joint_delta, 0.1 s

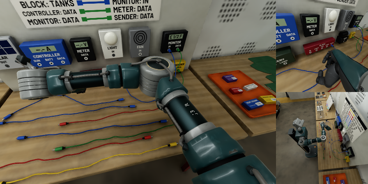R joints 91 -3 -87 88 45 -103 143, 567 187 154, 37 34 -86, 66 -75 0, 15, tips 17 26 106, 17 68 107, 6 43 74, -10 40 66, -21 39 60. Torso joints 657. Base. Head -12 45. Camera 134 -17 521, 69 -15 -71, -21 -98 0

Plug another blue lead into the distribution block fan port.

R501500493496503500481501t500500500i500500500m500500500r500500499l500500500 B500500500
